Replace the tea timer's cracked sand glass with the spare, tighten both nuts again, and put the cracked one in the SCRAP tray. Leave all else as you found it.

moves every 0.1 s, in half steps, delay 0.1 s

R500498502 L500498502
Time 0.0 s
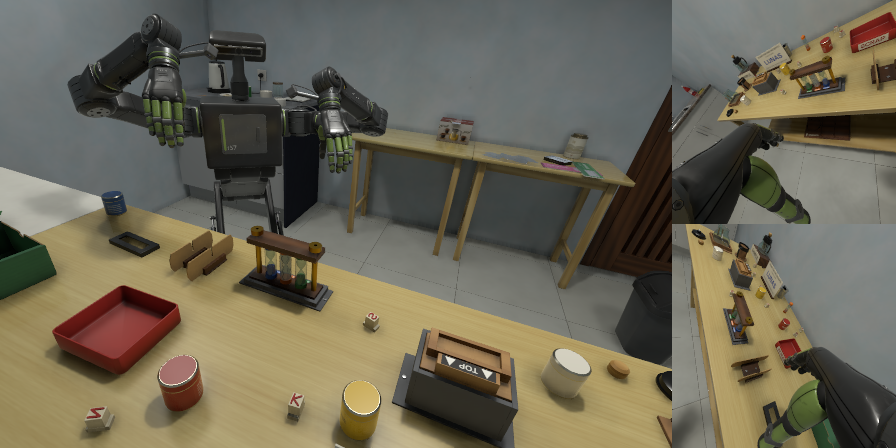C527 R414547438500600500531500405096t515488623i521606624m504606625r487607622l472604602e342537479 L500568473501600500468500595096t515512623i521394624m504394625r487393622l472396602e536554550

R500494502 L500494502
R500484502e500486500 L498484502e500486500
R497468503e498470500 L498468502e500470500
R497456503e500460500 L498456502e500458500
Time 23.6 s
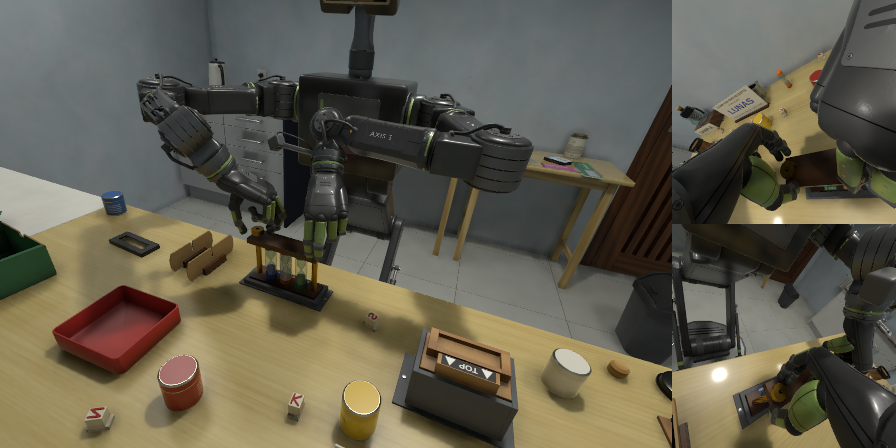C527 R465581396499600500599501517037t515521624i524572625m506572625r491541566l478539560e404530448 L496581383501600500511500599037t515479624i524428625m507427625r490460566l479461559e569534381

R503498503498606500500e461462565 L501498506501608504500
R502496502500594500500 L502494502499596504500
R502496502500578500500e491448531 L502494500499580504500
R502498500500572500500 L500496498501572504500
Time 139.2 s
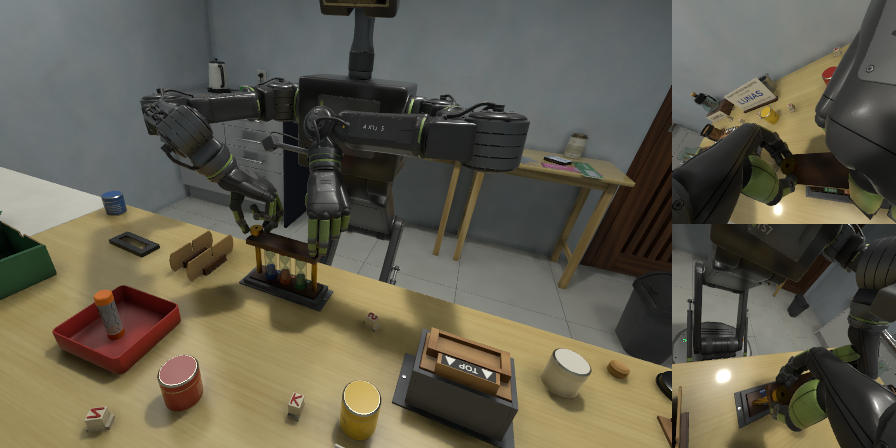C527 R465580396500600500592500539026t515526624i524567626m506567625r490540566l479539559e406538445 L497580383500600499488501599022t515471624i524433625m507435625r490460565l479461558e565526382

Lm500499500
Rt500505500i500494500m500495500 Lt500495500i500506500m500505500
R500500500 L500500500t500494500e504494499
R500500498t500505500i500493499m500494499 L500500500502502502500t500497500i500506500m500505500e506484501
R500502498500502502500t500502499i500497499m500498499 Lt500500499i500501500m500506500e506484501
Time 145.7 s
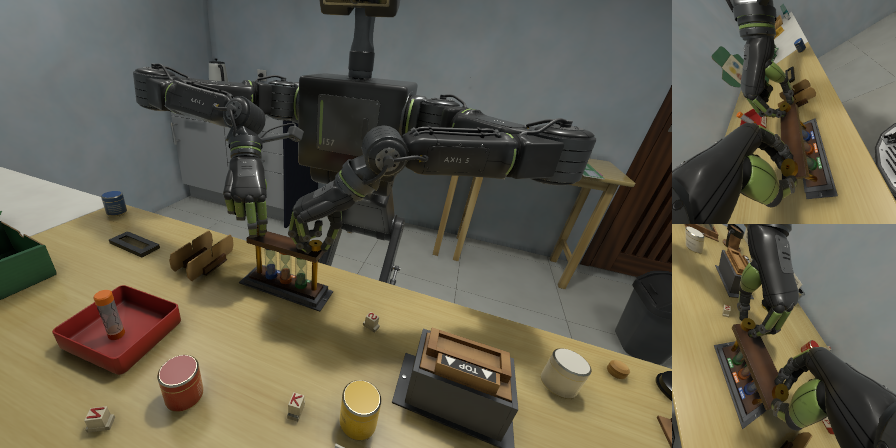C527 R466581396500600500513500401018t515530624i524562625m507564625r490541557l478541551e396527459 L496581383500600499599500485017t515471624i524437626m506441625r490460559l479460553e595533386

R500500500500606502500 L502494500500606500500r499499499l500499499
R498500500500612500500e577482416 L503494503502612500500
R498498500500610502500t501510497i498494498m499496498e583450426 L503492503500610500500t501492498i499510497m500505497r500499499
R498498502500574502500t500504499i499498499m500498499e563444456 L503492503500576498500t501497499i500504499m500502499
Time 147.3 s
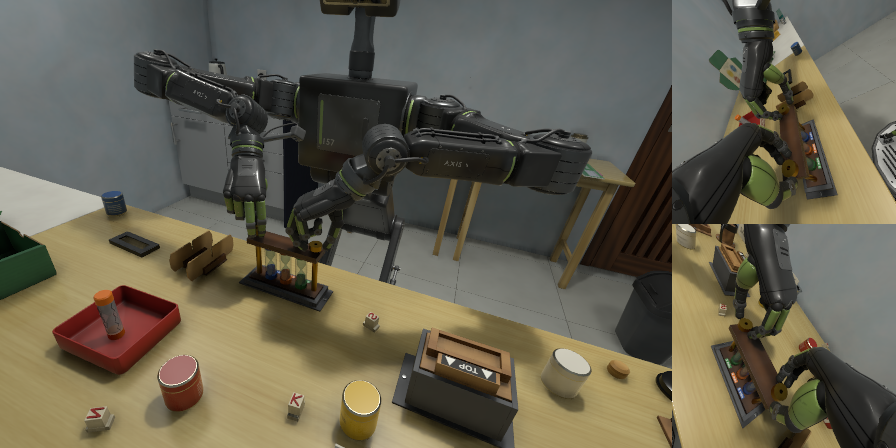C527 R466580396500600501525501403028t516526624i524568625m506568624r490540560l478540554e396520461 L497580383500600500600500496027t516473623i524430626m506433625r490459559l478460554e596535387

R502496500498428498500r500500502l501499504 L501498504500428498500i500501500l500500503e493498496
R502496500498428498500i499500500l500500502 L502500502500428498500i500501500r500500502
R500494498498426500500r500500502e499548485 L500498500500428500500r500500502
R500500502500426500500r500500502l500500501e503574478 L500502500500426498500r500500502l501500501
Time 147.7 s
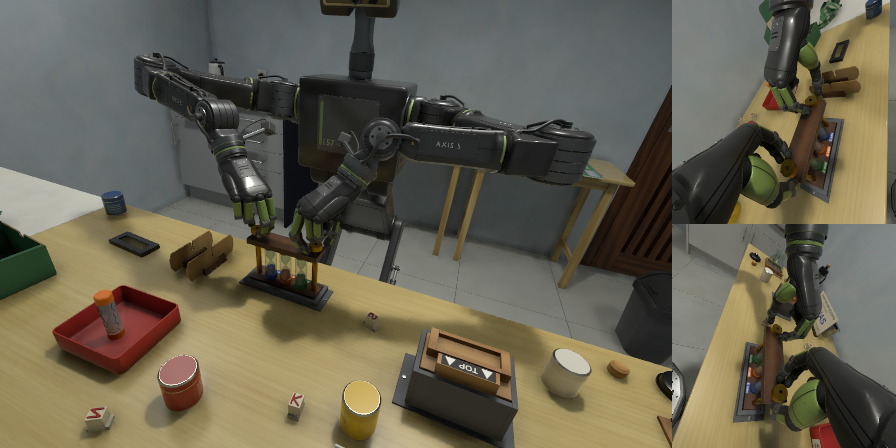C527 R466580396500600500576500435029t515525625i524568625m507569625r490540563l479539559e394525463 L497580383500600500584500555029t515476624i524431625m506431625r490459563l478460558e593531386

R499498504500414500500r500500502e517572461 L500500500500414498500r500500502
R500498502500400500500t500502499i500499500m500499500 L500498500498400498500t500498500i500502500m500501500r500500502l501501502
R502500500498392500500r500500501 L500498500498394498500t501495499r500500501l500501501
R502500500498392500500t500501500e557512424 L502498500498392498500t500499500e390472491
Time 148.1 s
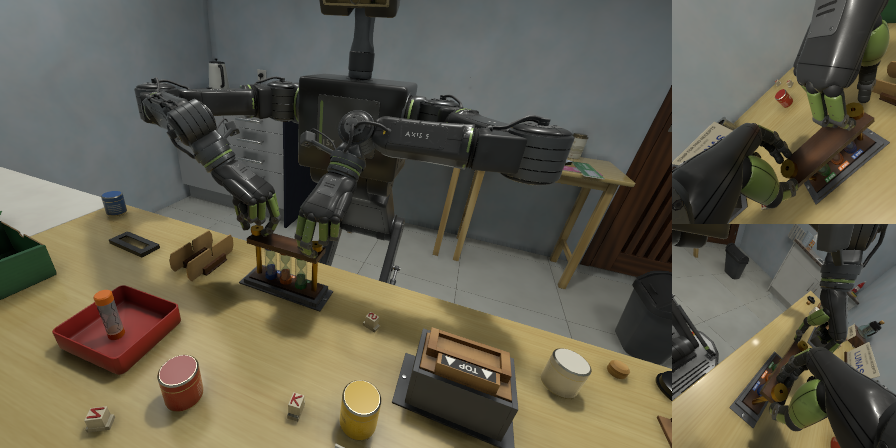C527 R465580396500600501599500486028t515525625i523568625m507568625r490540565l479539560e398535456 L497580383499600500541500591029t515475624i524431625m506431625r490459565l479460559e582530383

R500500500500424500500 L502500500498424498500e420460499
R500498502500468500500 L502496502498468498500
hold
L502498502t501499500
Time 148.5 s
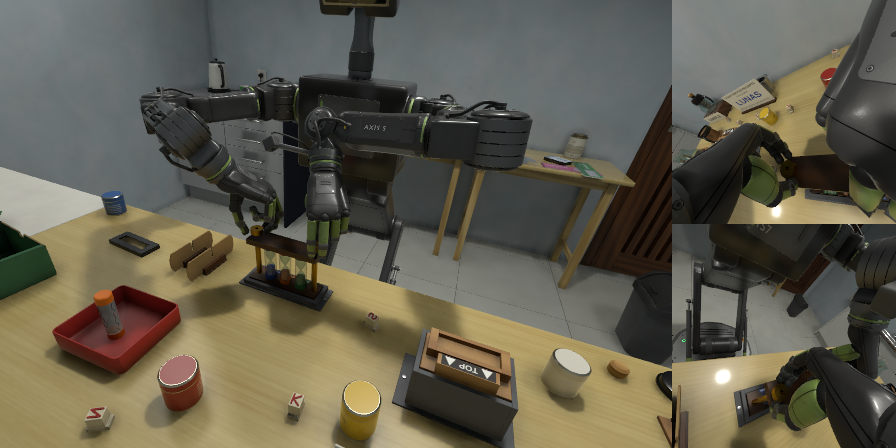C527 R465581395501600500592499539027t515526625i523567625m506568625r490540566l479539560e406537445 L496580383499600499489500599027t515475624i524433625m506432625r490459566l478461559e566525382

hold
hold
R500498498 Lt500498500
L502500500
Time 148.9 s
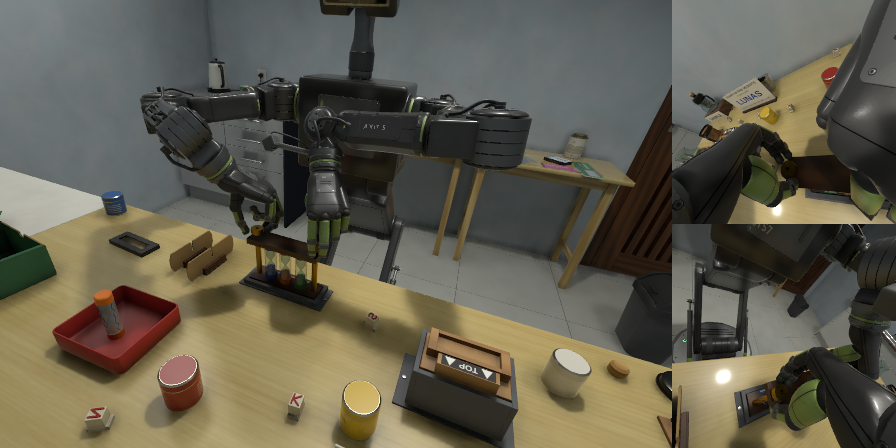C527 R465581396500600500592500539027t515526625i523567625m506568625r490540566l479539560e406537445 L496580383500600500489500599027t515475625i524433625m506432625r490459566l478461559e566525382

R502498500
hold
L502500502t500498499
hold
Rt500505500i500496500m500495500 Li500505500m500504500
R502500502 Lt500500501e498492502
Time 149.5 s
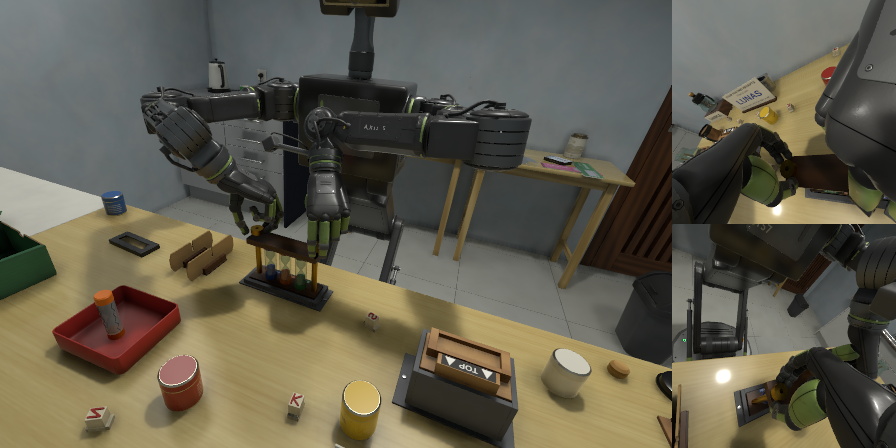C527 R465581395500600500592500539027t515526625i523567625m506568625r490540566l479539560e406537445 L496581383500600500489500599026t515474624i524433625m506432625r490459566l478461559e566526382

R502500502500502500500t500505500i500496500m500495500 L502500502t500501500i500505500m501504500e500482502
Rt500503499i500499500m500499499 Li500505500m501504500e500482502
Rt500508497i500497499m500497498r500500499l500500499 L502498502500502500500i500501500m500504501
R500500500500502500500t501513496i499495498m499494497r500500497l501500497 Lt500499500m500505500
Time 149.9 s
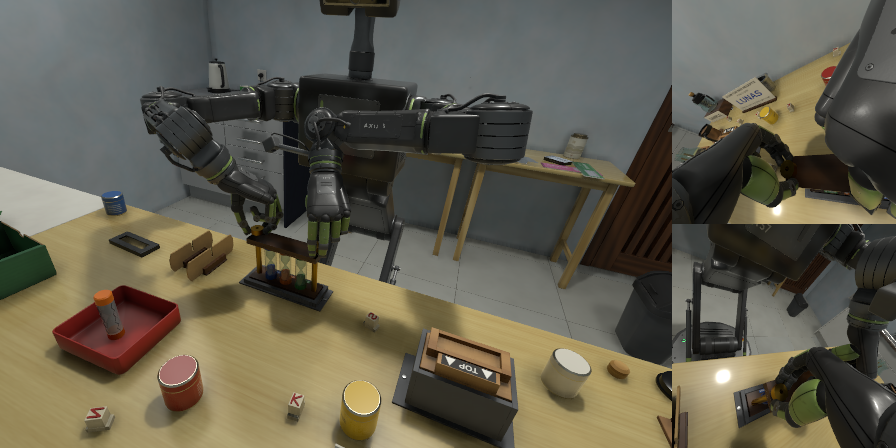C527 R466581395500600500592500539021t516529625i524565626m507565626r490540566l479539560e406537445 L497581383500600500489500599023t515475624i524438626m507437625r490459566l478461559e566523382

R500500500500518500500t501514496i499493498m499492497 L502500500502518500500m500505500
R502500502500558502500r500500497l501500497 L502500502502558500500i500502500m500501500
R503498503500592502500r500500497e450486563 L501500504502592502500t500493499i499504499m500502499
R503498505500606500500l500500498 L499498506502606502500t501488497i499507498m499504497r500500497l501500497
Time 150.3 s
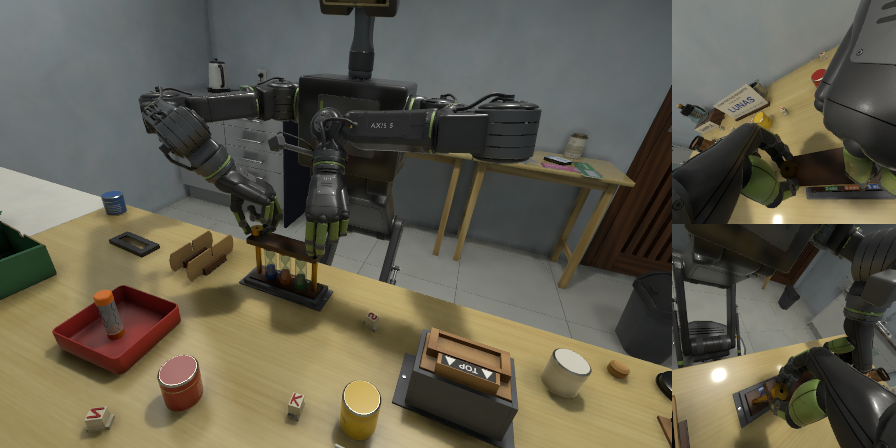C527 R465581395500600500598500520019t516531624i524565625m506564625r490540563l479539557e403537449 L497581383500600501508499600021t515475625i524438626m506441626r490459566l478461559e571523382

R502498502498604500500m500494498r500500497l500500498e460462565 L499498506502606502500t501485496i499509497m499507496
R502498500498592500500 L499498504499594504500m500506497r500500497
R502500500500582500500r500501497l500501498 L501498504501582504500i499510497m500507498r500500497l501499498e562504517
R502500500500578498500 L501496504502576502500l501499498
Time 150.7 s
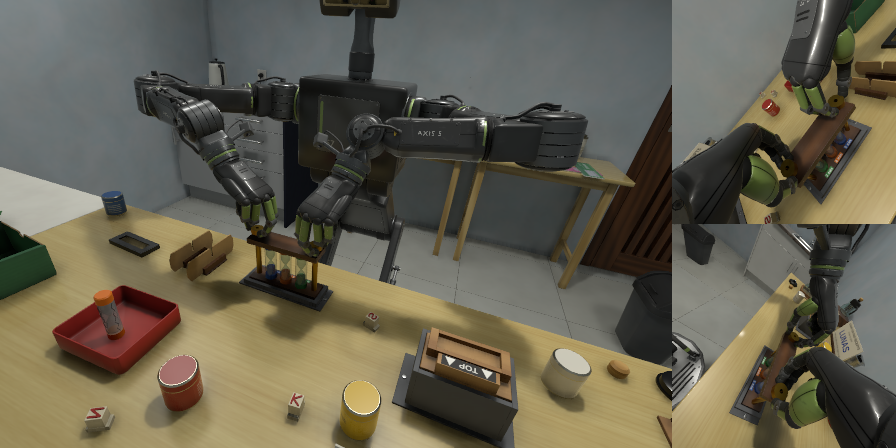C527 R465581396499600500586501448019t516530624i524564625m506563625r490540559l479539554e394530462 L497581383501600500574499567017t515472624i524438626m506442625r490459563l479461557e591526385

R502500502500578500500e497498503 L500496502502576502500m500508497r500500497l500500498
R500500500500578500500m500495498r499501498l500501498 L500496502501578504500i498511497l500500498
R500500498500578500500 L502496502501578504500r499500497l500500498
R500500498500580502500 L502494502500578502500e488548491
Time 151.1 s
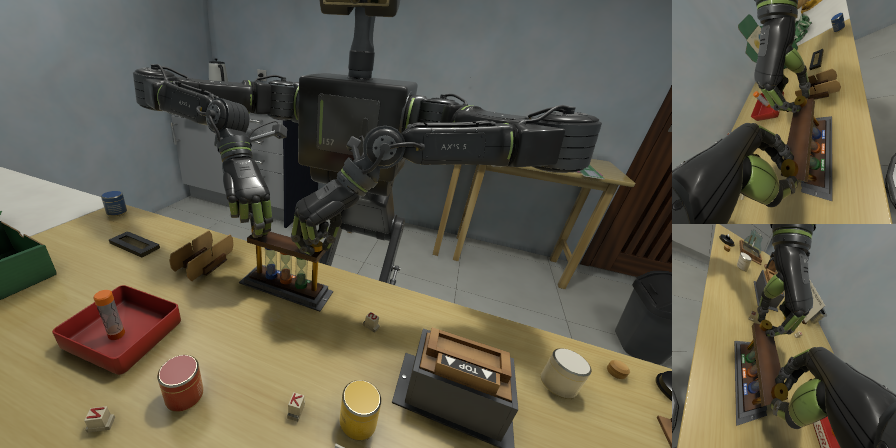C527 R466581396500600500544500410019t516530624i524564625m506563625r490541557l479541552e394527463 L496581383501600500599499516017t515472624i525438626m506442625r491460560l479460554e597527387

R500500498500582502500r500502499l500501499 L502494502500580500500r500499498l500499498e470568487
R500500498500590502500 L502494500500588500500
R500500498502604502500 L504494501500602500500
R500500498502612502500e578494410 L504494501500612500500r499499499l500499499
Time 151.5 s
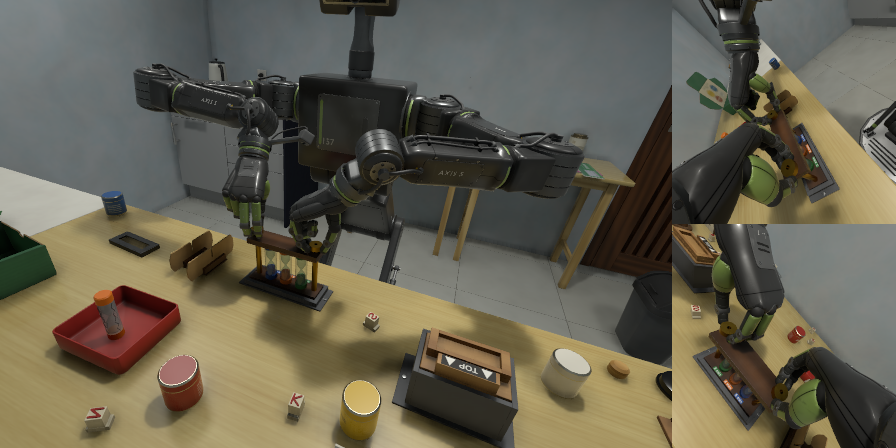C527 R466581396501600500485500401019t516530624i524564625m506563625r490543555l478542551e400526453 L496582383500600499590500457017t516472624i525438626m507442626r490459557l479459552e590537385

R500500498502612502500e587462420 L503494503500612500500t500489497
R500500500501584504500t500506498i499498499m500498499e569448447 L505492503502584500500t500495499i499505498m500504498r500499500
R500498502501540504500t501500500i500501500m500501500e538460477 L508492502500540498500t501500500i500499500m500499500r501501501l500501501
Rt501498500i500503500m500502500e515474495 Lt501502500i500497500m500498500
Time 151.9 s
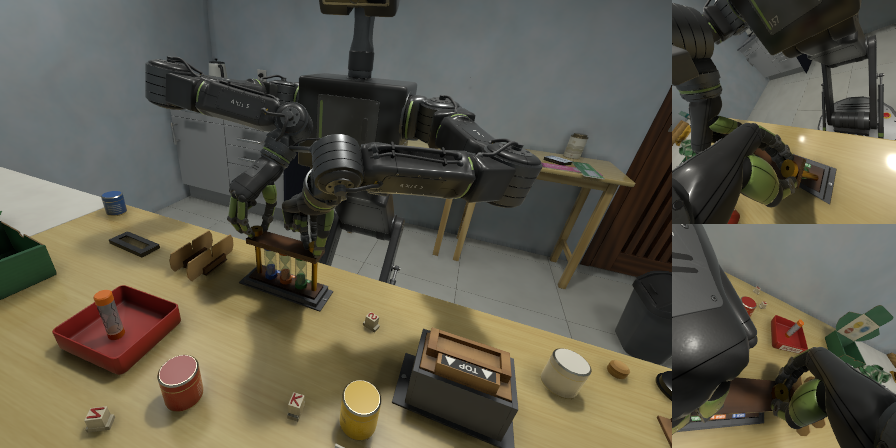C527 R466581395501600499422500437019t515529624i524564625m506563625r490543555l478542550e415520438 L496581383499600500538501407018t514472624i525438626m507441626r490458556l478458551e573540382

R499496504t501497500i500504500m500504500 L505492503t501504500i500496500m500497500
R500496502500472500500m500503500e484486517 L505494503500470498500t500506500i499493499m500491499r500501502l500500502
R502498502500428500500i500501500 L504496501500426498500t500502500i499495499m500492498r500502503l500500503
R501496504502400500500 L504496501500398498500t500499500i499498499r499500505l500501503
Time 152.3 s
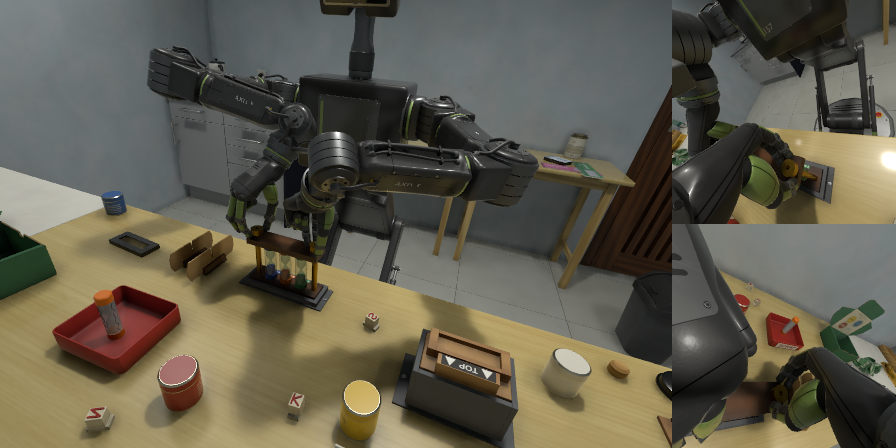C527 R466581395500600500424500435027t515525624i524568625m506567625r490543555l478542550e416515439 L496581383500600500541500409027t515476624i525432626m507435626r491459558l478459552e574539382

R501496504502390500500 L501498504502390498500i500501500m500499500r499500504l501502503
R499496504500394498500r500499501l500499501 L499498504502396500500m500501500l501502503
R499498504498404498500r500498504l500498503 L499498504502406500500r500500502l501501503e556474516
R500498502498412498500t499499500i500501500m500501500l500499503 L502498502502414500500m500501500r500500502
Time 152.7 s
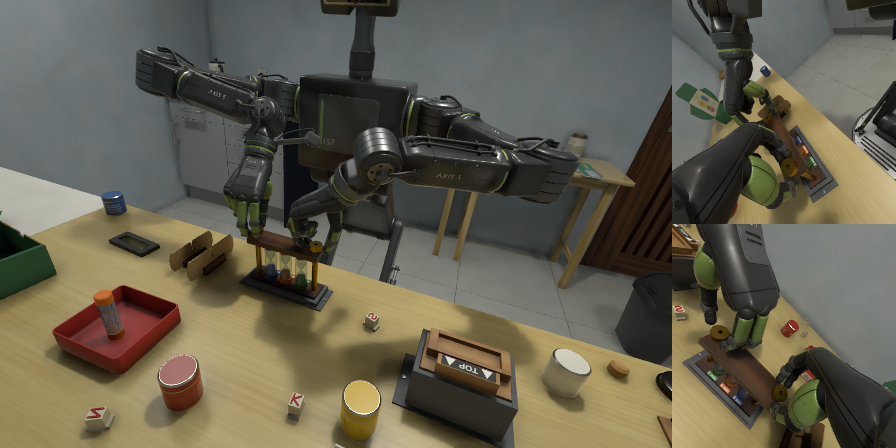C527 R466581396499600501490501400027t516525624i524568625m506567625r490543556l478542551e401518454 L497581383501600500593499463030t515475624i524431625m507430625r490460563l479461557e592538385

R500498502500418498500r500499507l501499505e478506538 L502498502502420500500r500500502
R500496500500424498500r500499505 L500498502500426500500l500499501e506492501
R500498500498428498500r500499504 L500500502500428498500r500499501
R500500500498428498500r500500502l500500502 L502502502500428498500
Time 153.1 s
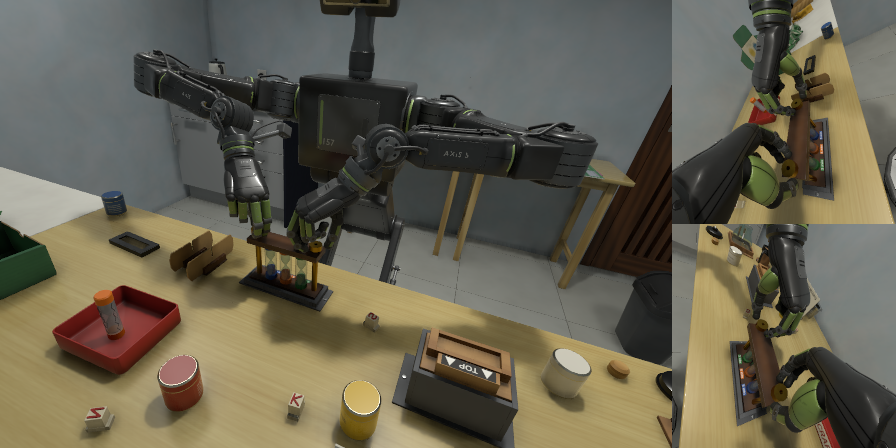C527 R466580396499600501550501413029t515525624i524569625m506568625r490541563l478540556e395520463 L497580383500600500597500522029t515475624i524431625m507431625r490460565l479461559e597533387

R500496500498428500500r500500502e498552489 L500498502500428498500l500500501
R502496500500426500500r500500502l500500502e505570477 L500498502500426498500
R500500502500414500500e517572461 L500500500498416498500
R500498502500400500500t500502500i500499500m500499500l501499501 L502500500498402498500t500499500i500502500m500502500
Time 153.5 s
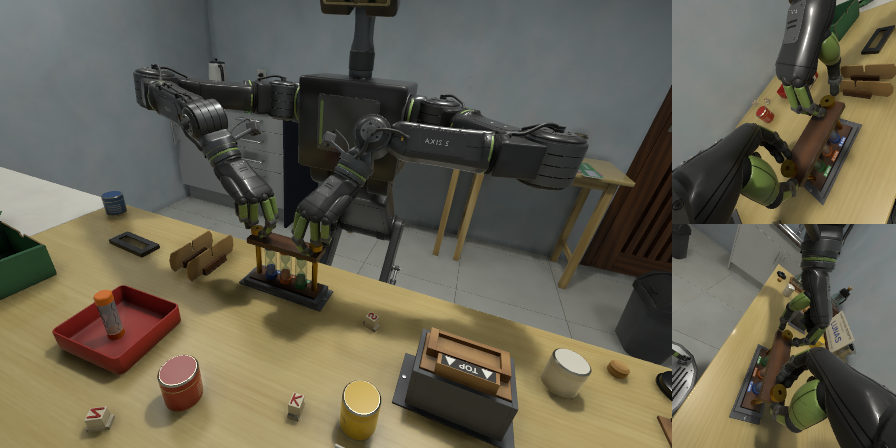C527 R466580395500600500587500450029t515525624i524569625m506568625r490540565l478540558e395529461 L497581383500600500572500569029t515475624i524431625m507431625r490459566l479461560e591533385

R500498500500392500500t500503499i500500501 L500498500498392498500t500498500
R500500500500390500500t500501500 L502502500500390498500t500500501m500501500e388474490
R502500500498420498500t500504500i500496500m500496500 L502500500498420498500t500501500i500505500m500505500e416454499
R502500502498468500500t500503501i500494500 L502498500498466498500i500505500e463464502
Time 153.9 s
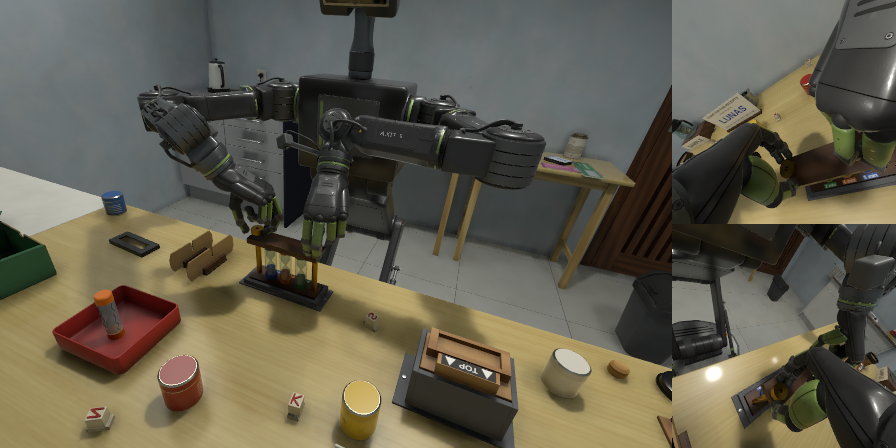C527 R465581395500600500597500525027t515527624i524569626m506568625r490540566l479539559e404537448 L496581383499600501504499600027t515475624i524433625m507433625r490459566l478461560e570531381

Ri500494500m500496501 Li500506500m500505500
Rt500504500i500500499m500501500 Li500501500m500505500
Rt500504499i499497499m500499500 Lm500505500
R500500500500504500500t501509497i499495498m500497498r500500498l500501499 L502500500500504500500m500505500
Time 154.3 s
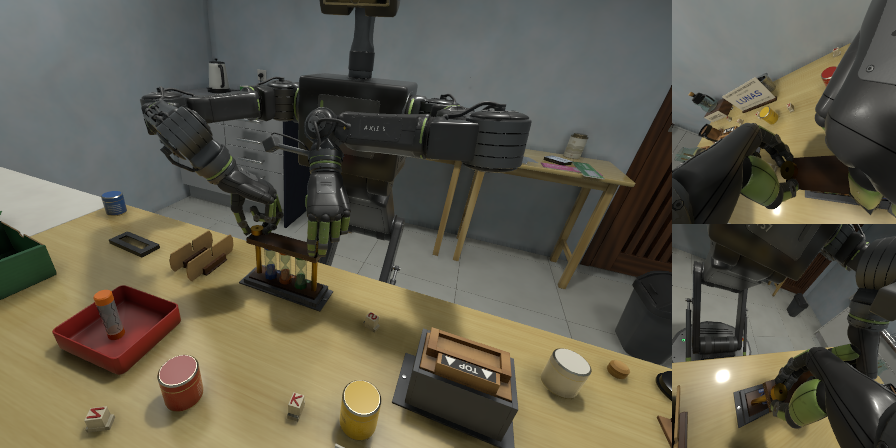C527 R466581395500600500592500539021t515529625i524565626m506564625r490540566l479539559e406537445 L497581383500600500489500599023t515476624i524438626m507439625r490459566l478461560e566526382

R502500502500534500500t501513496i499491498m500493498r500500497l501500497 L502500502502534500500m500503500
R502500502500576502500t501513496r500500497l501500497e461492551 L501500504502576500500t500495499i499503499m500501499l500500499e577492504
R503498505500600502500t501510497i499493498m500495498r500500497l501500497 L501500504502602502500t500490498i499506498m499502498r500500497l501500497
R503498505500606500500t502512497i499493498r500500497e453474566 L501498504502606502500t500485497i499508498m499505497
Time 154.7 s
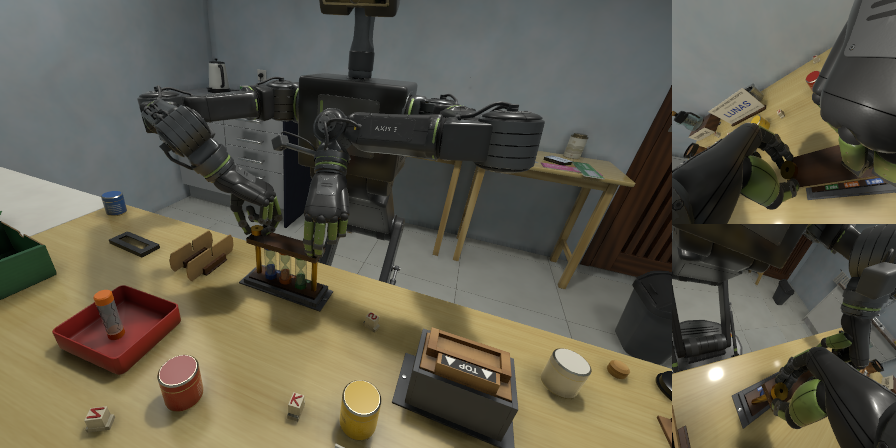C527 R465581395499600500599501512018t515531624i524564625m506563625r490540563l479539557e401537451 L497581383500600500516500599021t515476624i524438625m507442625r490459566l478461560e574525382

R502498502500600498500r500500497l500500498e468460555 L499498504499600504500r500500497l501499497
R502498500498586498500t503514496r500500497l500500498 L500498502499588504500r500500497l501500497
R502498500498578500500l500500498 L501498504502580502500i498510497m500506498l500500498
R502500502500578500500r500501497l500501498 L501498504502576502500r500500497l500500498
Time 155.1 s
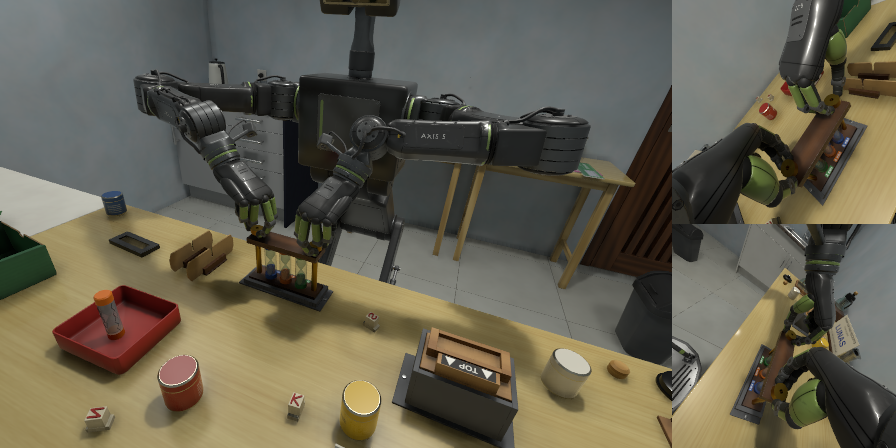C527 R465581396500600500582500443018t514530624i525563625m507563624r490540560l479539554e394530463 L497581383500600500578500563017t515472624i524438626m506442625r490459562l479460556e592527386

R502500500502578500500e501500496 L500496502502576502500l500500498
R502500500502578500500 L502496500502576502500r500499497l500499498
R502500498500580500500r499501499l500501499 L502496500500578502500
R500498498498582502500 L500494502500580502500e478540489
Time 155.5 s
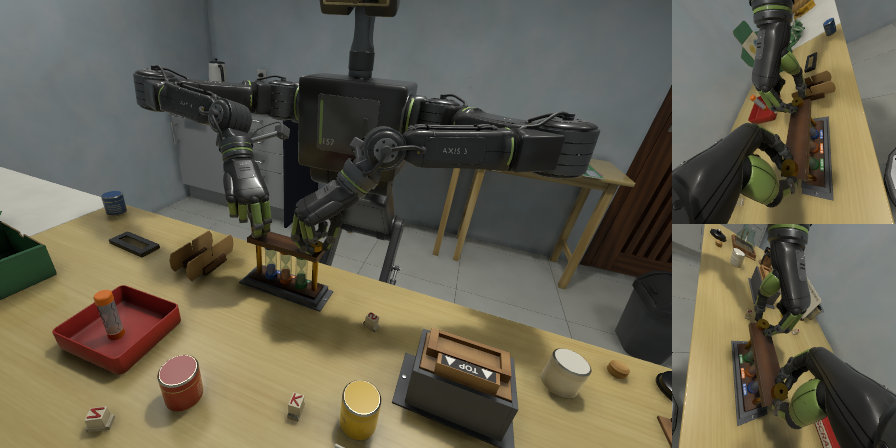C527 R466581396500600501539501408018t515530624i525563625m507563624r490541557l479540552e394528463 L496581383501600500599499511017t515472624i524438626m506443625r490459559l479460553e597529387

R500500498500584502500 L502494502500582502500r500499498l500499499e464556486
R502500498502594502500r500502499e553492425 L504494501500594500500
R500498498502606502500 L504494501500606500500e422530481
R500500498500612502500e582478413 L502494500500612500500t499490497i499512496r499499499l500499499
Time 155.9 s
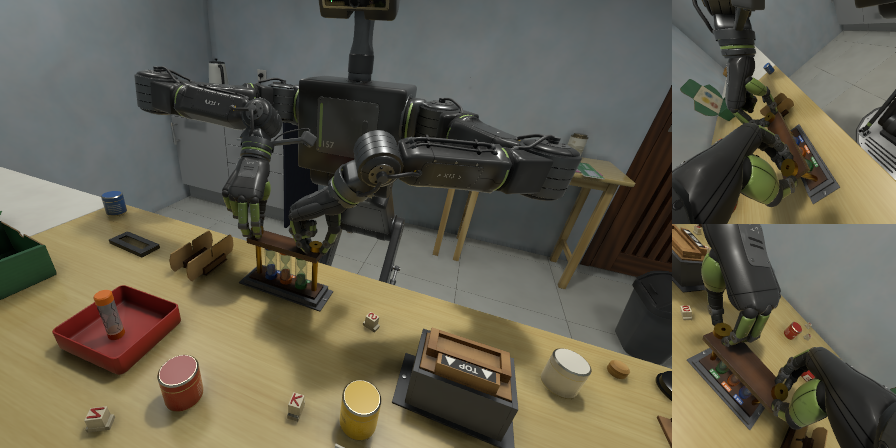C527 R466581396501600500477500403018t514530624i525563625m507563624r490542556l478541551e401527452 L496582383500600499587500450017t515471624i524437626m506442625r490458557l478459552e589538384

R500504500502606502500t503511497i499495499m500497499e585458428 L503496503500606500500t500492498i499509497m500505497
R500500502501568504500t501504499i500499500m500499500e560454458 L505492503500566500500t501497499i499503499m500502499r501500500l500501500
Rt501499500i500501500m500501500r500499500e530468484 L505492503500524498500t502501500i499498500m500499500r501501500l500501501
R502496502t500497500i500503500m500503500 Lt502503500i500496500m500497500
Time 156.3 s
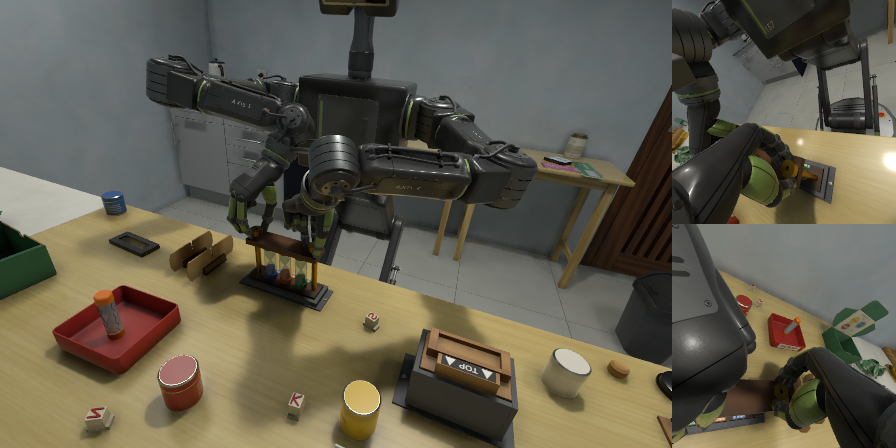C527 R466581395501600499420500440019t514530624i525564625m507563624r490543556l478541551e416519438 L496581383499600500535501406018t514472624i524438626m506441626r490458556l478458551e572541382

R500496502502492500500t501497500i500504500m500504500e499482506 L506492501498492498500t501505500i500495500m500496500
R500496502502454500500m500502500e471482529 L504494501498454498500t500505500i500494500m500491499r500502503l500500501
R502496502500414500500 L504496501500414498500t500500501i500497500m501491499r499501506l501503503e576492508
R501498504500394498500 L503498503500392498500t500498500m501494499r499501505l501502505
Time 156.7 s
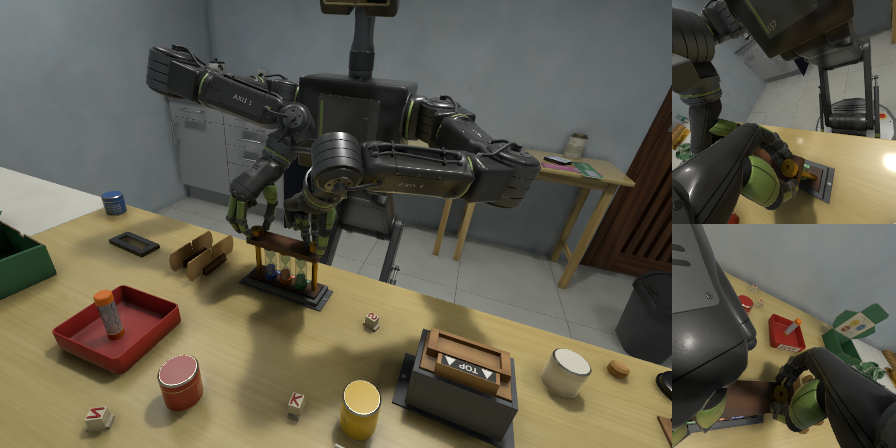C527 R466581395500600500428500430027t515525624i525567625m507567625r490542556l478541551e415515440 L496581383500600500546500411029t515477624i524432626m506435626r491459557l478459552e575540382

R499496506500390498500 L501498504500390498500t500498500m500499500l501501503
R499496504500398500500r500500501l500499501 L499496504500400500500i500501500m500502500r500499504l501500502
R500498502500408500500i499501500m500501500r500498503l501498503e453514559 L500500502502410500500l500500502
R500498502500416498500t500499500r500499506l500499505 L500500502502416500500r500500502l500500502
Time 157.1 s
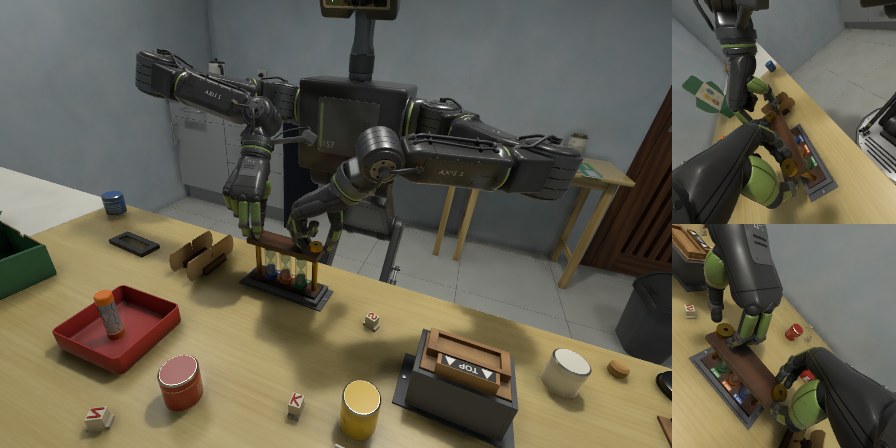C527 R466581396499600501498501400027t515525624i525568625m507567624r490542556l478541551e400519456 L497580383501600499595499470030t515475624i524431626m506430625r490460563l479461556e593537386

R500498502500422498500m500502501r500499504l500499504 L502500502500422500500r500500502l500500502
R500502502500426498500 L501502504500426500500r500501501e504506501
R500496500498428498500r500500502l501500502 L502498502500428500500
R500496500498428498500r500500502 L502500502500428498500
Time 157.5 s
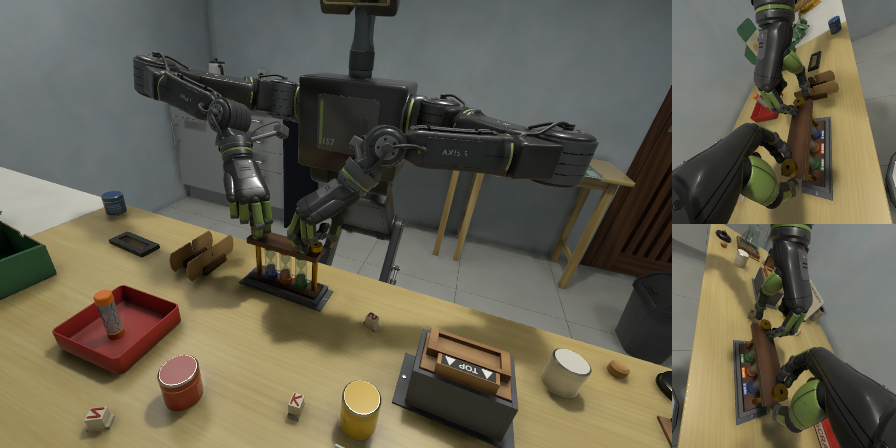C527 R466581396499600501554501416029t515525624i524569625m507568625r490540562l478539556e395521463 L497581383500600500596500528029t515475624i524431626m506431625r490460566l479461559e597533387

R502496500498426498500r500500502l501500502e501550486 L500500500500428498500l500500501
R502498502500422500500r500500502l500500502e508576471 L500500500500424498500
R500500502500410500500r500500502 L500500500501410496500
R498500500500398500500t500501500m500499500r500500502 L500498500498398498500i500502499
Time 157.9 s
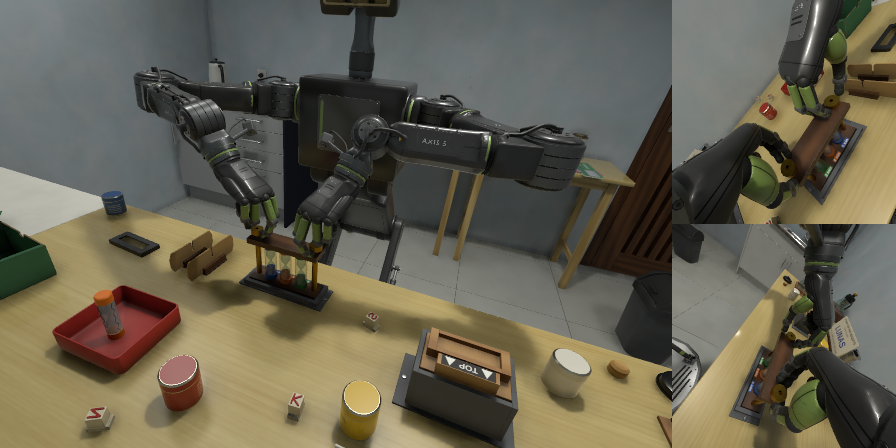C527 R466580396500600500590500457029t515525624i524569625m507569625r490540564l479539558e395531460 L497581383500600500567500574029t515475624i524431626m506431625r490460566l478461560e590533385

R500500500498390500500t500505499i500497499m500497499r499500500 L500500500498390498500t500495499i500504499m500502499r500500499l501500499e389488484
R502498500498400500500t500501500i500499500m500499500r500500501 L502500502498400498500t500499500i500501500m500501500r500499500l501500500e399462493
R502498502500438500500t500505499i500497500m500497499r500500499 L502498502498438498500t501495499i500502500m500502500r500500499l500500499
R502498502500478500500t500499500i500501500m499500500r500500501 L502496502498478498500t501491498i499504499m500504499r500500497l500500498
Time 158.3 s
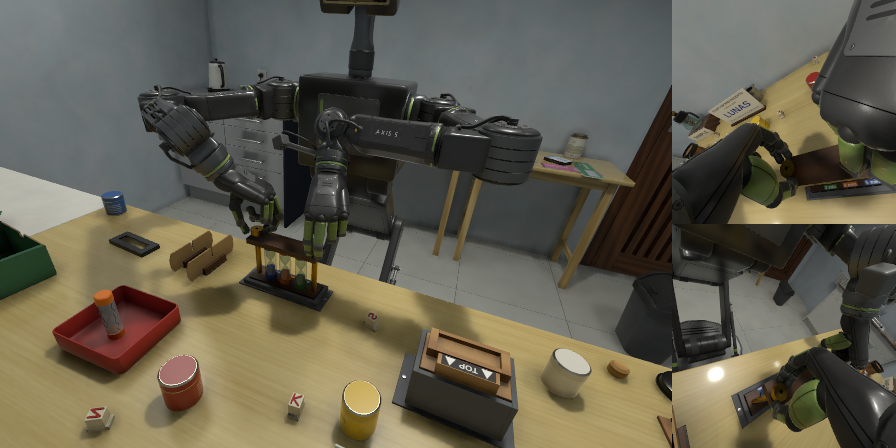C527 R465581395500600500595500530025t515527624i524567625m507567625r490540566l478539559e404537447 L496581383499600500498500600026t515474624i524434625m506432625r490460565l479461559e569529381

Ri500501500m500501500 L502496502500496498500t501488497i499506498m500505498r500500497l501500497
Rt500498501i500501500 L502498500t500502501i500498501m500499501r500500502l500500501
Rt500503501i500496501m500496501 Lt500504501m500502501e502492500
Ri500496500m500496500 L502500500i500499500m500502501
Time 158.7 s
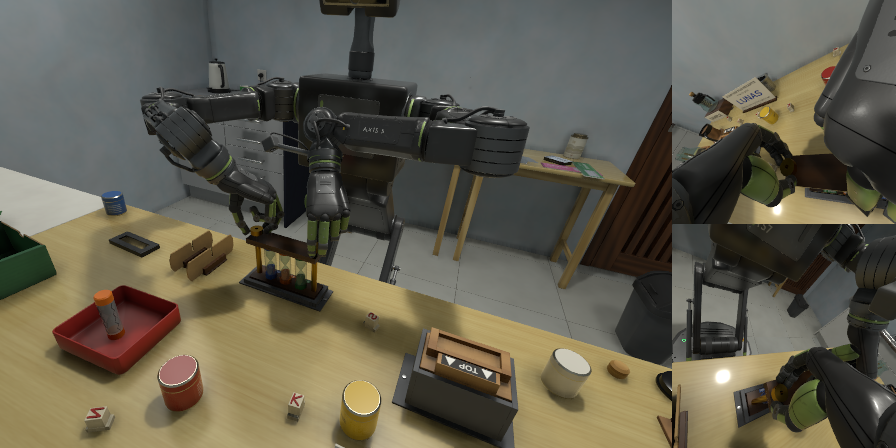C527 R465581395501600500592500539026t515526624i524568625m506567625r490540566l478539559e406538445 L496581383500600500488500599021t515471623i524434625m506436624r490460564l479461557e566528381

R502500502500502502500t500505500i500495500m500495500 Lm500504500e502486500
Rt500502499i500498499m500498499 L502500502502502500500m500504500
R500500502500502500500t501508498i499496499m500496499r500500498l500500499 Lm500504500
Rt501513496i499494498m499494497r500500497l501500497 L502500502500502500500i500499500m500504500
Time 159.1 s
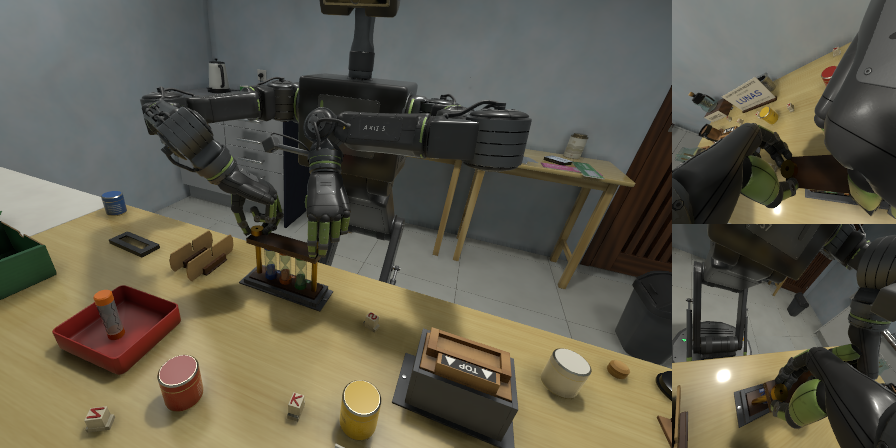C527 R466581395500600500592500539021t515528625i524564626m507564626r490540566l478539559e406537445 L497581383500600500489500599024t515475624i524433625m506439625r490460566l478461559e566526382

R500498500500512500500t501515496i499492498m499493497r500500497 L502498502500512500500t500497500i500501500m500501500
R500498502500550502500r500500497l501501497 L502498502500550500500t501492499i500503500m500502499r500500498l501499498
R502498502500588502500r500500497e455490560 L502500502502588502500r500500497e586496508
R503498505500604500500i498492498r500500497l500500498 L501500504502604502500t500493498m500503498r500500497l501500497
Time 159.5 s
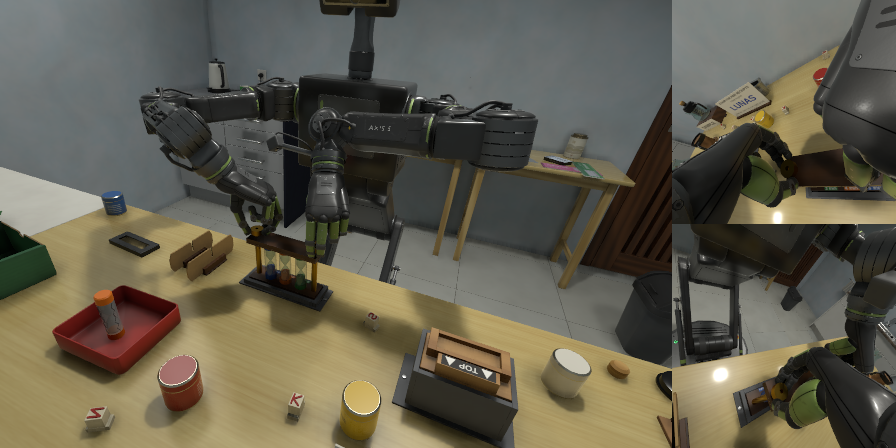C527 R465581395499600500597501523018t514530624i525564625m506563625r490540563l479540556e403538448 L497581383500600500506500600021t516473624i524434625m506440625r490460566l479461559e570526382

R503498503498604500500t503513496r500500497l500500498e460466563 L501498504501604504500t498491498i500502499m500504498r500500497l500500498
R502498502498594500500 L500498502501594504500t498491498i499503499m500506498r500500497l500500498
R502498500498584500500t503514496r500501497l500501498e485458532 L500498502499584504500t498490497m500506497r500500497l500500498
R502500502500580498500 L500496502500578502500t499489497i499505499m499507497r500500497l501499498
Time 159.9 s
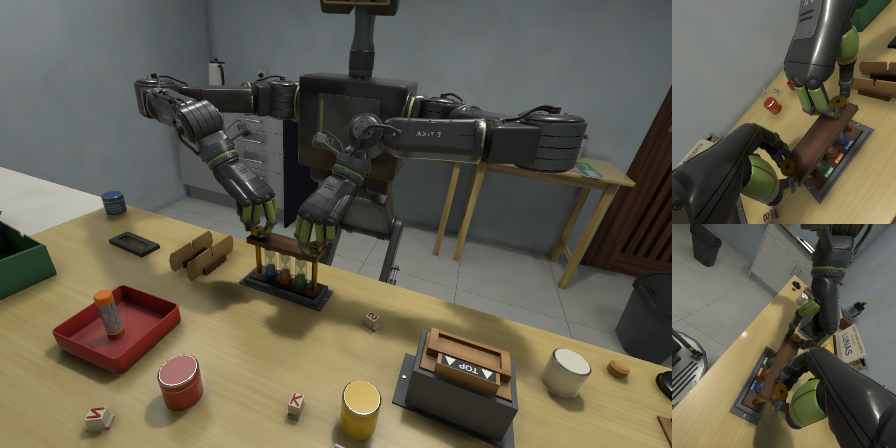C527 R465581396499600500587501451018t514530624i524563625m506563625r490540559l479540554e394531461 L497581383501600501571499570019t516471624i524435625m506440625r490460562l479460556e591526385

R502500502500578500500t502513496i499494498m500496498r500501498l500501498e499490504 L499496504500578502500l501499498
R502500500500576500500t503515496m500495499r500501499 L498494502499578504500r500499497l500499498
R500500500500578500500r500501499l500501499 L498494500499576504500l500500498
R500498500500580500500r500501499 L498494502500578502500e486536491
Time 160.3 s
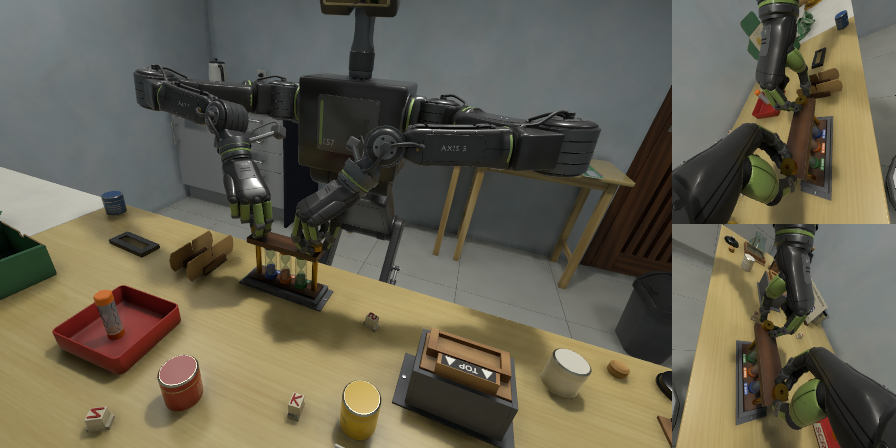C527 R466581396500600500547500412018t514529624i524563625m506563625r490541557l478541551e394527463 L497581383501600500598499519017t515470624i523435625m505441625r490460559l479459553e597528387

R500498500500580502500i498493498m500494498r500501499e529502451 L499494504500580502500t500488497i500508498m500508497r499499499l500499499e470558487
R500500498500586502500 L502496502500586502500e456560486
R502500500500600502500 L503496503500600502500
R500498498500610502500 L502494502498610502500t499489497r500498499
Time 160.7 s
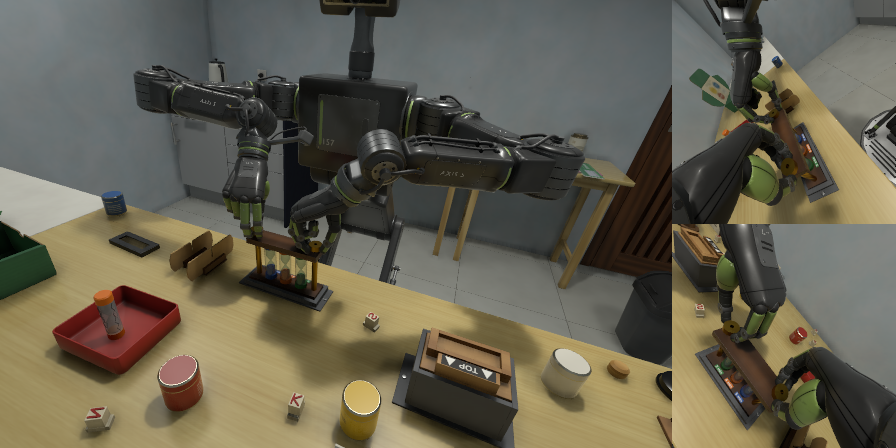C527 R466581396501600500488500401018t514529624i524563625m506562625r490542556l478542551e399527454 L496582383500600500592500460017t515470624i524435625m505441625r490459557l478459551e591539385

R498500498502614502500e585470418 L502496502498612502500
R498500500502594502500t502508498i500497499m500497499e578444441 L503494503500592500500t500494499i499504499m500505498r500499500e414494490
R500498500501548504500t501501500i501500500m500499500e547452471 L503492503500548500500t501499500i499500500m500501500r500501500
R500496502502514502500t501498500i500502500m500502500 Lt501501500i500497500m500498500
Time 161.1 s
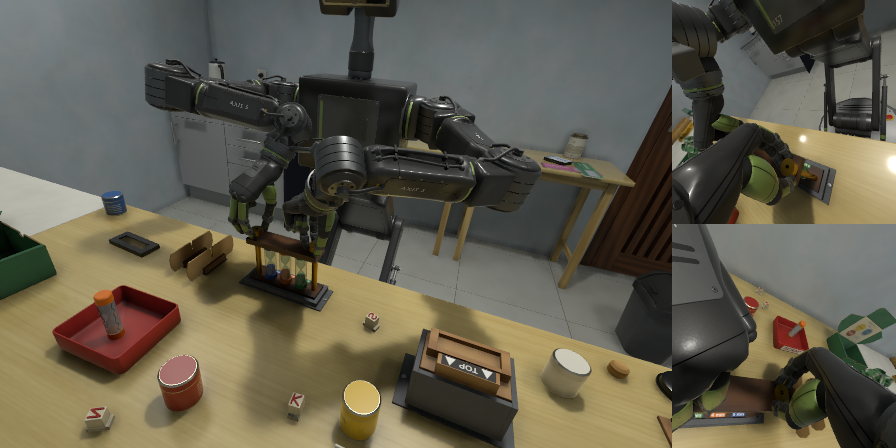C527 R466581395501600500423500436019t514529624i524563625m506562625r490542556l478542551e415521438 L496581383499600501539501408017t514470624i524436625m505440626r490457556l478458551e573541382

Rt501497500i499505500m500504500e504482501 Lt501503499i501495500m500496499r500501500
R500496502500480500500t501497500m500505500 L504494501497478497500t501503499i501495500m500496499
R500496502500436500500i500503500e461488539 L504496501498434498500t501503500i500498500
R501498504502404500500 L502498500500402498500t500501500
